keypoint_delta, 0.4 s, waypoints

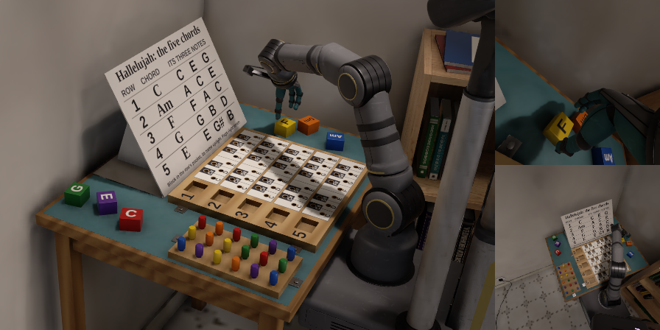R 161 850 1669, 0 100 1, 56 0 83, 63, tips 13 2 105, 20 77 105, 5 77 105. Base. Camera 918, 4 52 85, 100 -7 0

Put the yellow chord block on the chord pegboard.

R501510498498501496504501503t500500500i500500500m500500500 B500500500
